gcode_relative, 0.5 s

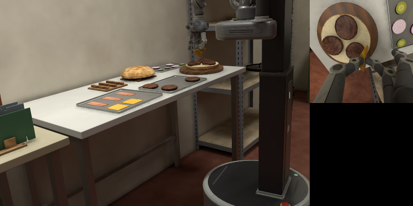R 439 -302 989, 0 1 -100, 82 -57 0, 1, tips 0 -5 175, 30 94 177, 0 19 177, -30 95 176. Base. Camera -424 1677 1252, 51 -81 -28, -86 -51 -8

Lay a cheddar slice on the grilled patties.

G91 G1 X-10.1 Y5.2 Z-20.6 A-0.4 B0.2 C0.0 S0.0
